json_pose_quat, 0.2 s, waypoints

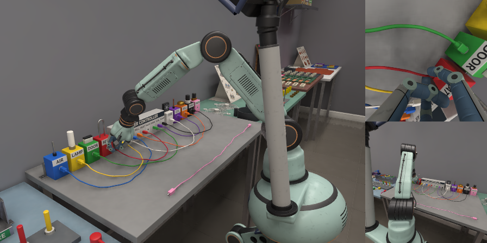R 545 257 862, 47 0 -88, 88 0 47, 18, tips 0 28 102, 10 5 147, -10 6 147. Base. Camera -253 933 1354, 53 -77 -34, -82 -57 1
{"arm": {"position": [0.545, 0.257, 0.862], "rotation": [0.171, 0.685, 0.687, 0.172], "gripper": 0.018, "thumb": [0.000, 0.028, 0.102], "index": [0.010, 0.005, 0.147], "middle": [-0.010, 0.006, 0.147]}, "base": [0.000, 0.000, 0.000]}

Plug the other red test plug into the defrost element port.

{"arm": {"position": [0.551, 0.256, 0.862], "rotation": [0.173, 0.685, 0.686, 0.172], "gripper": 0.016, "index": [0.009, 0.005, 0.147], "middle": [-0.009, 0.005, 0.147]}}
